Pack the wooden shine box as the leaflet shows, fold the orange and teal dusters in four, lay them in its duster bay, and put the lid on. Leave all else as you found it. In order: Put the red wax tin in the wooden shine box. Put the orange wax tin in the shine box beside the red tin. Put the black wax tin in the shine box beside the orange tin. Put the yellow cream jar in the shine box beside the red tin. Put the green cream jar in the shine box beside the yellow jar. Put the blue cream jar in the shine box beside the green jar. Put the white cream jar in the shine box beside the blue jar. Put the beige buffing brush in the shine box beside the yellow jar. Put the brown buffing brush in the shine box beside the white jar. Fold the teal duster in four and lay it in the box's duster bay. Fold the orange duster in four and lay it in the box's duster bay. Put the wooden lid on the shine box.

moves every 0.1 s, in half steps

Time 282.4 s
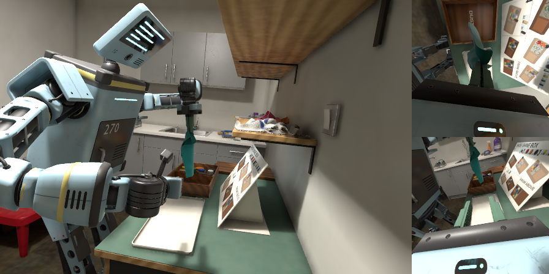C509 R477561412510518598600500490039e397539345 L484536514514599497590486459003e476499591

L499500524500472500500
L498500535498478501500
L495500548497484500500
L495502556497488500500
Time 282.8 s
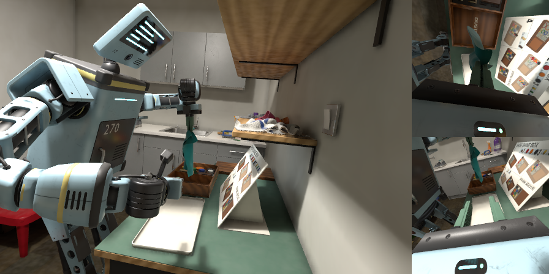C509 R477561412509518598600500490039e397539345 L484536522514599497595486473003e471499597

L495502556500488500500
L495504551500488500500
L497504544500490500500
L500502534498492501500
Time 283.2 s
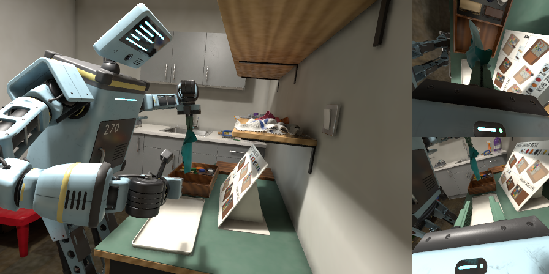C509 R477561412510518598600500490039e397539345 L483537533514599498597486480003e462501607

L498502523
L499502511500496500500
hold
hold
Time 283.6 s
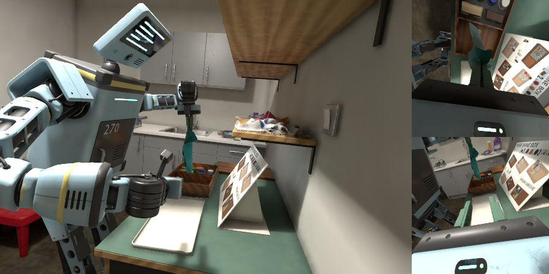C509 R477561412509518598600500490039e397539345 L483537535514599498597486483003e459502609

hold
hold
hold
hold
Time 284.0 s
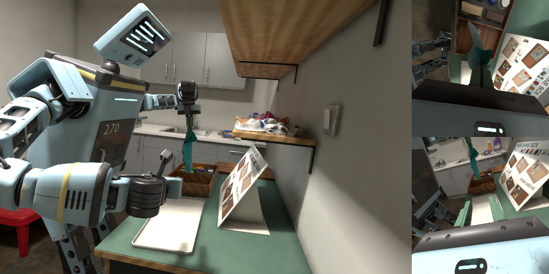C509 R477561412509518598600500490039e397539345 L483537535514599498597486483003e459502609

hold
hold
hold
hold
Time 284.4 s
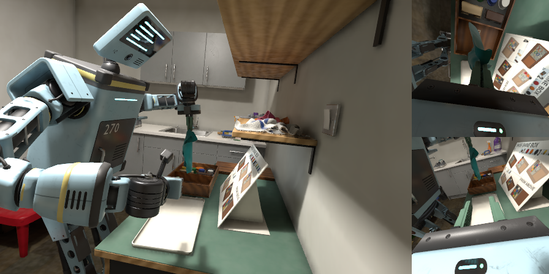C509 R477561412509518598600500490039e397539345 L483537535514599498597486483003e459502609

hold
hold
hold
hold
hold
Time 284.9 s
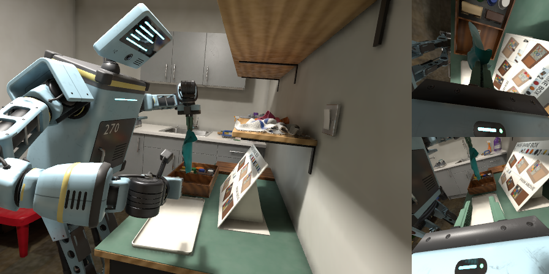C509 R477561412509518598600500490039e397539345 L483537535514599498597486483003e459502609

hold
L498510501
L496522501
L496534501
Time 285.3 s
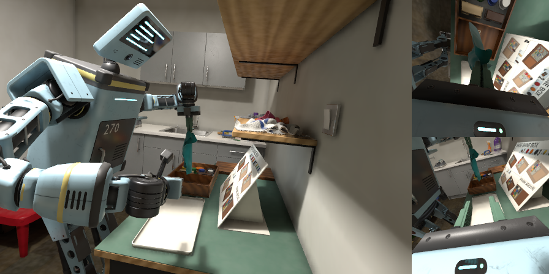C509 R477561412509518598600500490039e397539345 L483539535514599498597486483003e459503610

L494544502
L493548501
L493548501
L496548501
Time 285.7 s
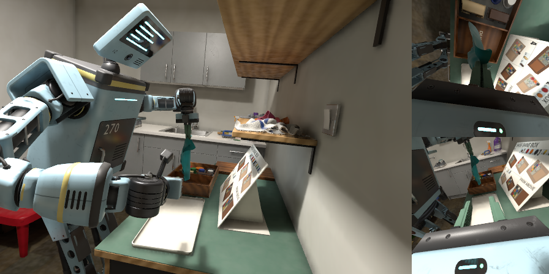C509 R477561412509518598600500490039e397539345 L481549535514599498598486483003e458507611

L500550500
L509548498500500503500e502512499
L517544496
L525540495500500503500
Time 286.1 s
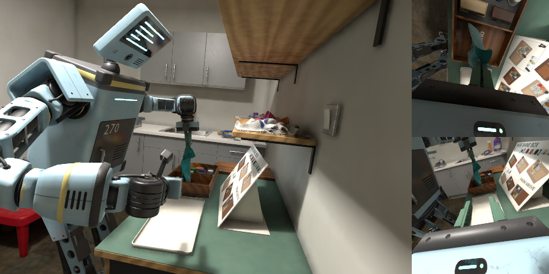C509 R477561412509518598600500490039e397539345 L483559535512599498598487483003e458510611

L529538497
L533536496500500503500
L533534493501500504500
L535534492501500504500
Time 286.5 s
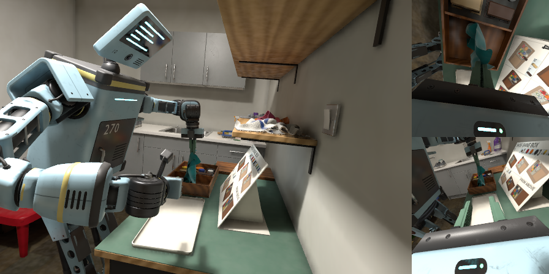C509 R477561412509518598600500490039e397539345 L490567534509600498598490482003e461513608

L536534493
L535532495503500503500
L535532495501500504500
L536532493501500504500
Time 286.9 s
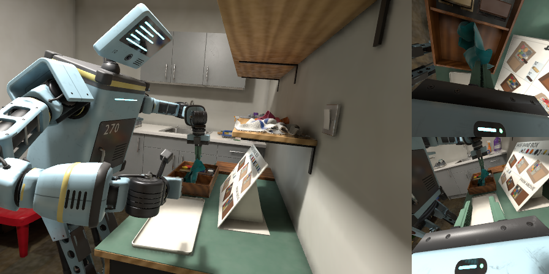C509 R477561412509518598600500490039e397539345 L498574532506600499598494482003e465516604

L536532493501500504500
L535532495501498504500e519506479
L535530495501498504500
L533526493501500504500
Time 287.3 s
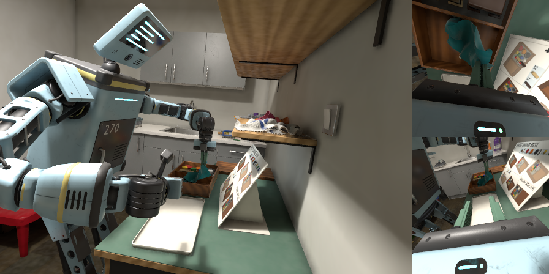C509 R477561412509518598600500490039e397539345 L505581531503600500598497482003e469518600

L527524496501500504500
L520518496500500503500
L516512497
hold
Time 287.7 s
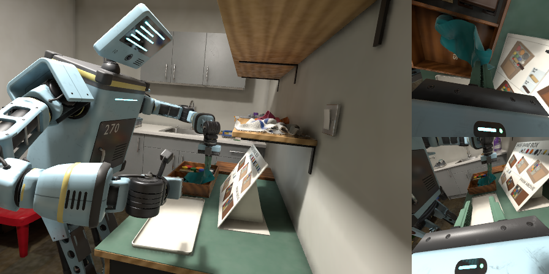C509 R477561412509518598600500490039e397539345 L510585530500600500598500482003e471520596

L503502500
hold
hold
hold
L496486501
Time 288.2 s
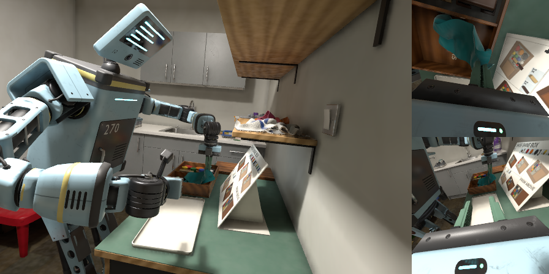C509 R477561412509518598600500490039e397539345 L510585530500600500598500482003e471521596

L493470501
L490450500
L488438502500500497500
L486432501
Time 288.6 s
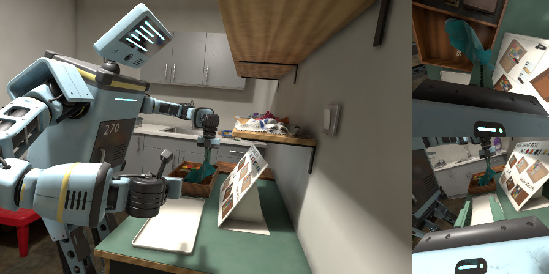C509 R477561412509518598600500490039e397539345 L508574530502600500598498482003e470517598

L484434503500500497500
L478436505500500497500
L473438504499500496500
L467442507499500496500e483470520
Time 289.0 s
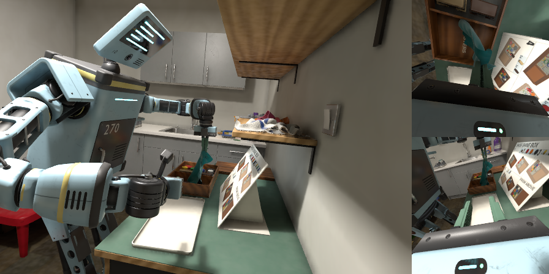C509 R477561412509518598600500490039e397539345 L503560531505600499598495482003e468512601

L460446508499502496500
L458448509499502496500
L455452509499502496500
L448460509498502494500
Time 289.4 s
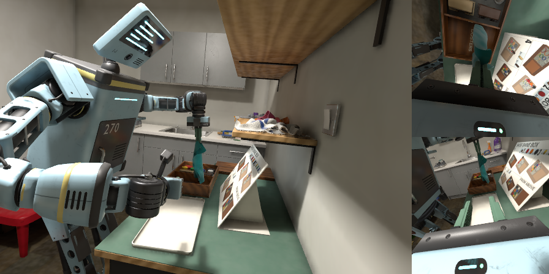C509 R477561412509518598600500490039e397539345 L494549533510600498598490480003e464507606

L441472510499502493500
L436484511499500493500
L435494512499500496500
L445500512499502496500
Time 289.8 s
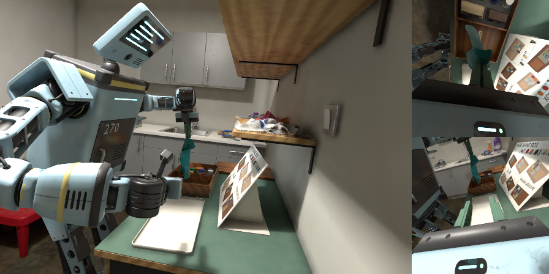C509 R477561412509518598600500490039e397539345 L480547536515599497597485480003e457505611

L465500508
L486500501
hold
hold
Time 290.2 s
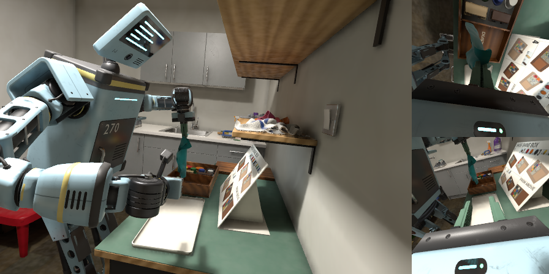C509 R477561412509518598600500490039e397539345 L477547536515599497597484479003e455505613

hold
hold
hold
hold
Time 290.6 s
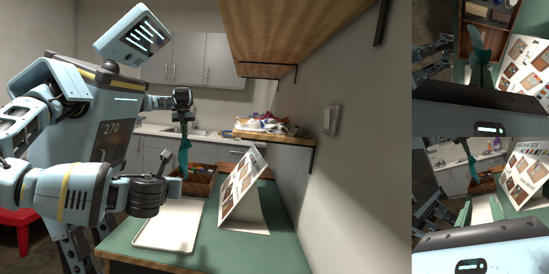C509 R477561412509518598600500490039e397539345 L477547536515599497597485479003e455505613

hold
hold
hold
hold
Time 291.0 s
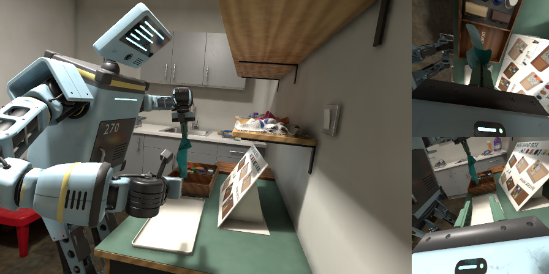C509 R477561412509518598600500490039e397539345 L477547536515599497597485479003e455505613

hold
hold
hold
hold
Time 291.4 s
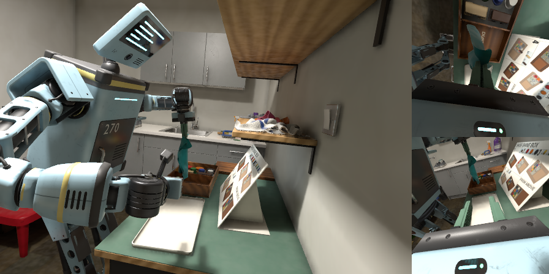C509 R477561412509518598600500490039e397539345 L477547536515599497597485479003e455505613

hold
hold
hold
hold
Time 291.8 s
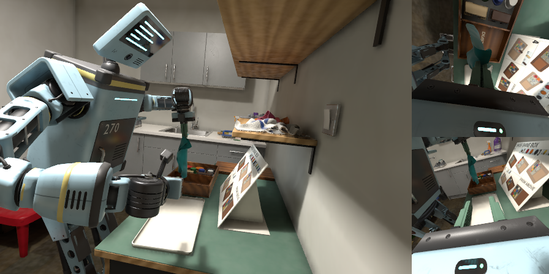C509 R477561412509518598600500490039e397539345 L477547536515599497597485479003e455505613

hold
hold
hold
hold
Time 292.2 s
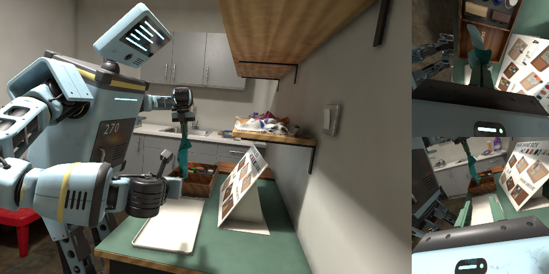C509 R477561412509518598600500490039e397539345 L477547536515599497597485479003e455505613

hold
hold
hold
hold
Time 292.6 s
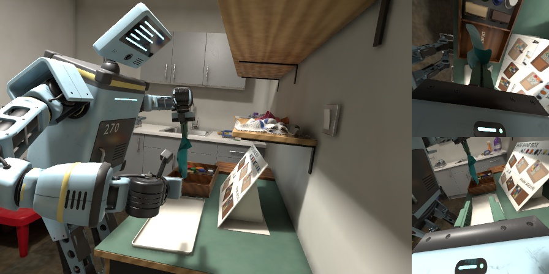C509 R477561412509518598600500490039e397539345 L477547536515599497597485479003e455505613

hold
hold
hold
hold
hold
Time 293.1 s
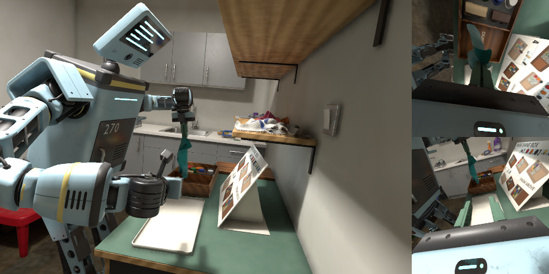C509 R477561412509518598600500490039e397539345 L477547536515599497597485479003e455505613

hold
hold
L500508497
L502516493
L508526488
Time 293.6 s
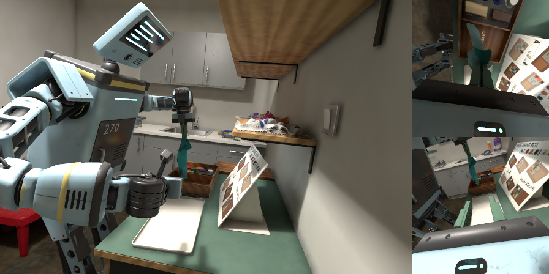C509 R477561412509518598600500490039e397539345 L477548536515599497597485479003e456506612

L514532486500500503500
L524530485501500504500
L531522487501500504500e522504482
L535518489e518500485
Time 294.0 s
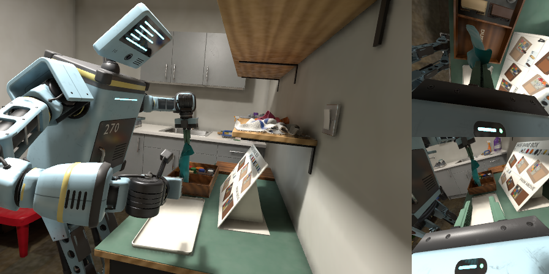C509 R477561412509518598600500490039e397539345 L482554533512599498597488479003e460508609

L538514489500498503500
L538512489501498504500
L539512491501498504500
L538514492500498503500
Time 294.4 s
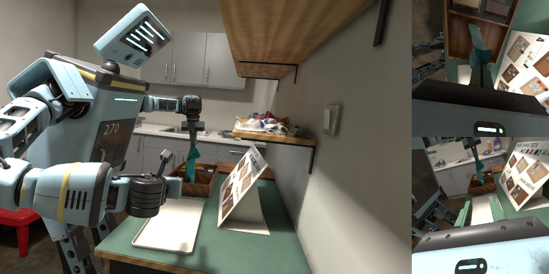C509 R477561412509518598600500490039e397539345 L490557530509600499598491480003e464509605

L539514494500498503500
L539512494501498504500
L539512494501498504500
L539514494501498504500
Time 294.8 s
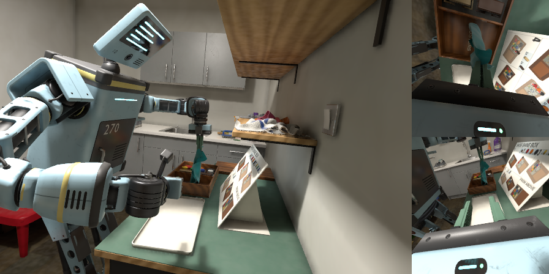C509 R477561412509518598600500490039e397539345 L498560529506600499598494481003e468511602

L539516497501498504500
L536520496501498504500
L533522499500500503500
L527524498500500503500
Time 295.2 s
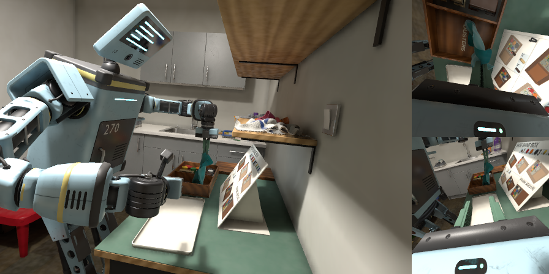C509 R477561412509518598600500490039e397539345 L506564528503600499598497482003e471513598

L523522499501500504500
L518518500
L513512500
L506506501
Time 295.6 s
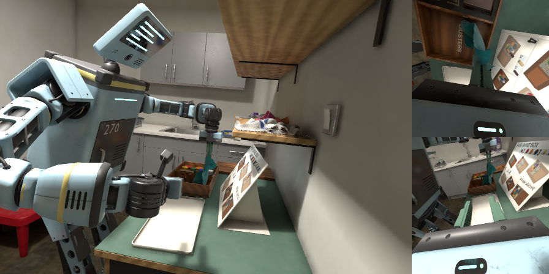C509 R477561412509518598600500490039e397539345 L510568528501600500598499482003e472514596

hold
hold
hold
hold
L500498500
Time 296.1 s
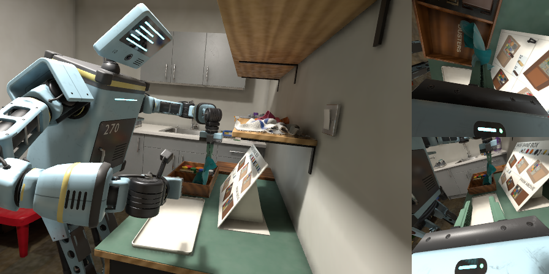C509 R477561412509518598600500490039e397539345 L510568528501600500598499482003e472515596

L496486501
L488470502
L484450503e496474508
L480436504e497468505
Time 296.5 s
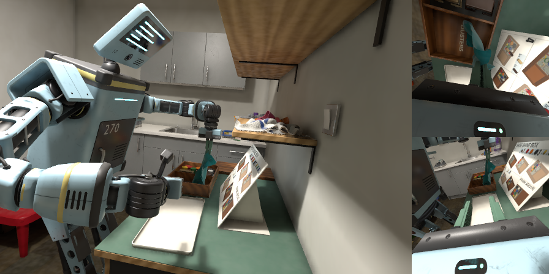C509 R477561412509518598600500490039e397539345 L508562528501600500598499482003e472512597

L477430503500502503500e495470507
L477430503e495472507
L477434503e495472504
L473434504501500502500
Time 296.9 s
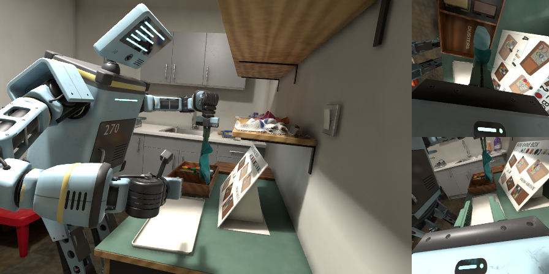C509 R477561412509518598600500490039e397539345 L503548529500600500598500481003e471506598

L461440503502502506500
L446454503503504513500
L434466502502504519500e492472506
L427478503502506522500e488462507
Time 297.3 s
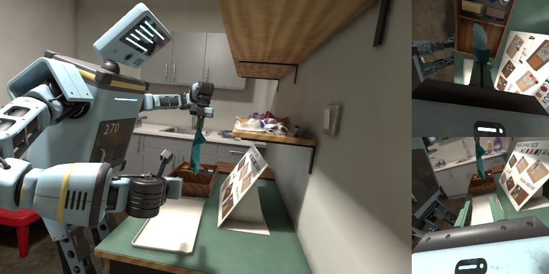C509 R477561412509518598600500490039e397539345 L492537530493600501597507479003e469500600

L423484504503506523500e486464509
L422484503503506523500e486468509
L422490503502506524500e488478507
L422494503502506524500e491490508
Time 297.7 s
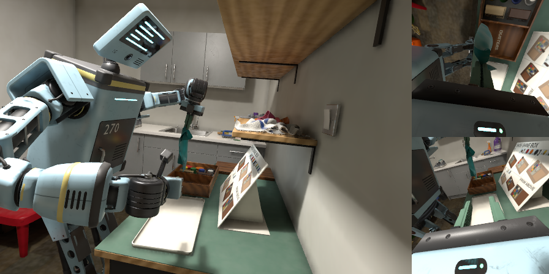C509 R477561412510518598600500490039e397539345 L476534531477597504594523474003e466493601

L422498503502506524500
L423502501502506524500
L423506501502506527500
L427514503502506527500
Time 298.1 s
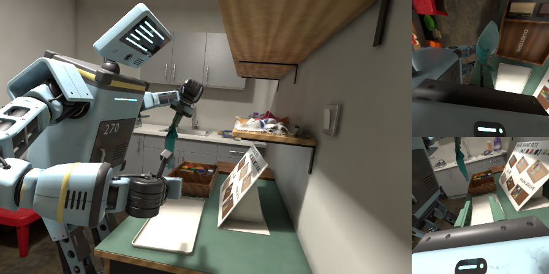C509 R477561412509518598600500490039e397539345 L459534531460592507587540471003e465494602

L444536502501504520500
L464554501
L482558500
L493554498
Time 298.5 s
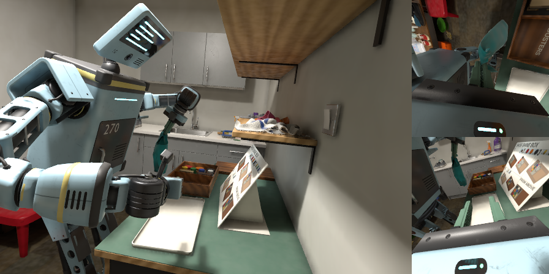C509 R477561412509518598600500490039e397539345 L450544532453588509582548470003e466500603

L499542498
L500530500
L500514500
hold
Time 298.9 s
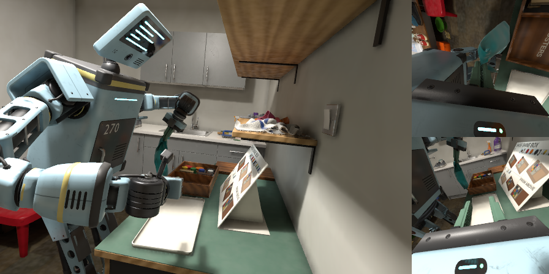C509 R477561412509518598600500490039e397539345 L450551531453588509583547469003e466503603

L500500500
hold
hold
hold
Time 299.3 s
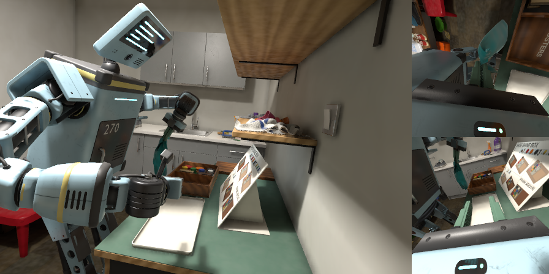C509 R477561412509518598600500490039e397539345 L450551531453588509583547469003e466503603

hold
hold
hold
hold
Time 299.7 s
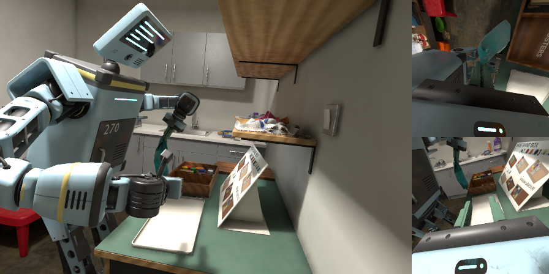C509 R477561412509518598600500490039e397539345 L450551531453588509583547469003e466503603

hold
hold
L512504498500500497500e502492499
L523506497499498493500
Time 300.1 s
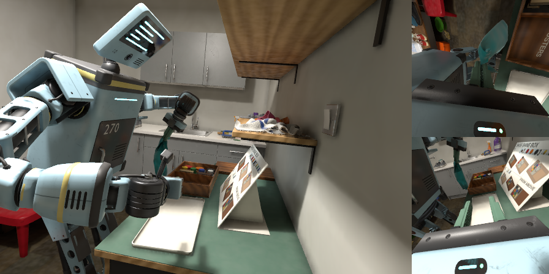C509 R477561412509518598600500490039e397539345 L451551531454588509583547470003e466502603

L537510495498498488500
L547514495499496483500
L550514495499496483500
L550514495499496483500
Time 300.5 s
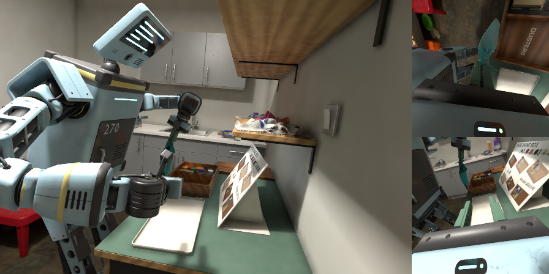C509 R477561412509518598600500490039e397539345 L460554530463593507588538471003e466502603

L552514494499494480500
L552516494499494480500
L550518495499496483500
L549520496497496484500
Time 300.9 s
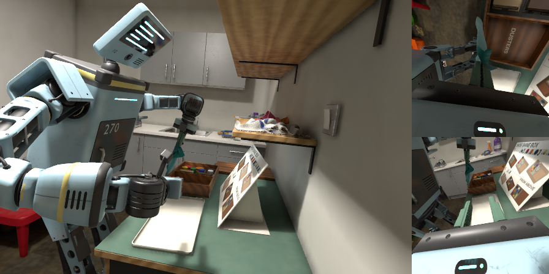C509 R477561412509518598600500490039e397539345 L471557529475597505593525474003e467503602

L547520497497496484500
L547522497499496486500
L547524497499496486500e505500496
L546524496499496486500
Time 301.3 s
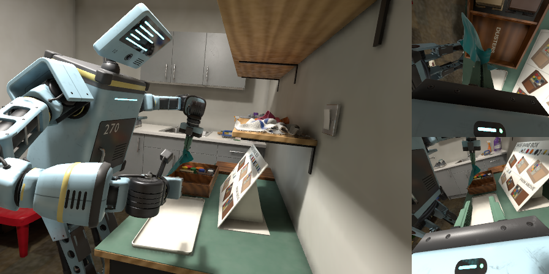C509 R477561412509518598600500490039e397539345 L481562528485599502596515477003e468504601

L544524497499496486500
L544526497499496486500
L543530498498496488500
L540532498498498488500
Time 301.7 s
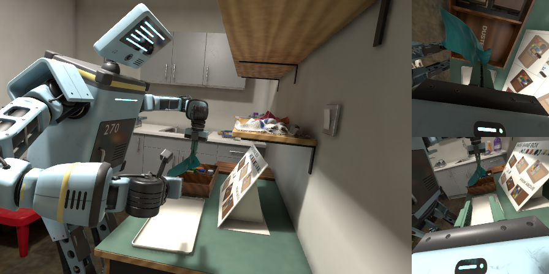C509 R477561412510518598600500490039e397539345 L491568527494600501598506480003e469506600

L538532499500498490500
L537532498498498491500
L537534498497498490500
L538534499498496488500
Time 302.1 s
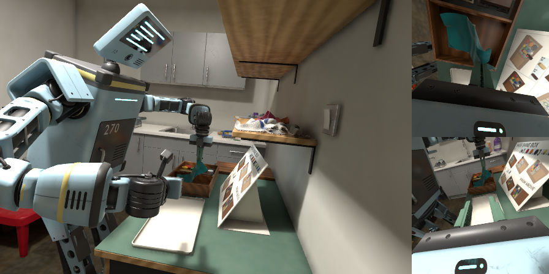C509 R477561412509518598600500490039e397539345 L499575527501600500598499481003e471509599

L538534499500498490500
L537532498498500491500
L536534499498500491500
L534534500497500490500
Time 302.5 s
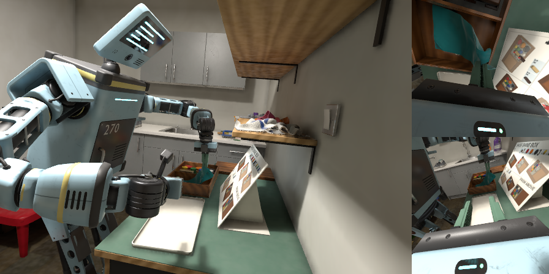C509 R477561412509518598600500490039e397539345 L507582527507600499598493482003e472512597

L531532500498500491500e505506493
L528526500498500491500
L523518499499500493500
L516514500
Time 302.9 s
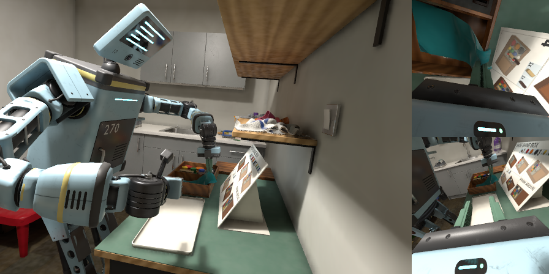C509 R477561412509518598600500490039e397539345 L513588527513599498597487482003e473514595

L507506499500500497500
L503502500
hold
hold
hold
